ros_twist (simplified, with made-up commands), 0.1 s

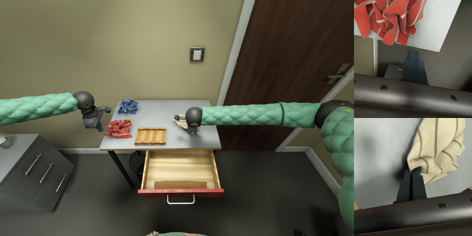R 703 -80 846, 42 0 -91, 91 0 42, 2. L 660 429 883, 0 0 -100, -100 0 0, 0. Base. Head 0 46. Camera 144 3 1517, 69 0 -72, 0 -100 0

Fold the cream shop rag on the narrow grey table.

right_twist: {linear: {x: -0.081, y: -0.021, z: -0.045}, angular: {x: 0.00, y: 0.28, z: 0.00}}
right_gripper: {position: 0.004}
left_twist: {linear: {x: 0.000, y: 0.000, z: 0.000}, angular: {x: 0.00, y: 0.00, z: 0.00}}
left_gripper: {position: 0.000}
cmd_vel: {linear: {x: 0.000, y: 0.000}, angular: {z: 0.00}}
head: {pan: 0.00, tilt: 0.00}
